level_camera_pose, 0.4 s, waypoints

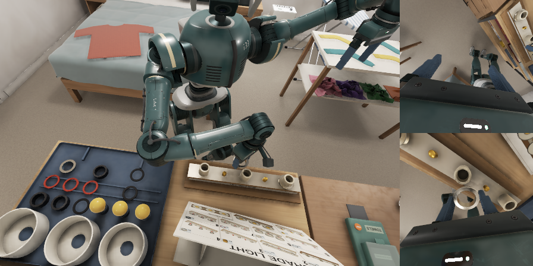R 197 619 327, -1 100 -1, -79 -2 -62, 55. L 531 335 561, 0 100 0, -89 0 -46, 110. Base. Camera 736, 5 81 58, 100 -7 0
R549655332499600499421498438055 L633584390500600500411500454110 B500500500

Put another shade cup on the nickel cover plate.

R555656324499600499422498438046
